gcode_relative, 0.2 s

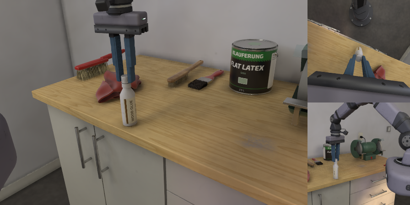R 493 -242 144, 1 0 -100, 50 87 0, 24. Camera -214 -269 389, 91 -6 -42, -8 -100 -5

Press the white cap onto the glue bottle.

G91 G1 X-0.4 Y0.7 Z5.1 A0.0 B0.0 C0.0 S0.0
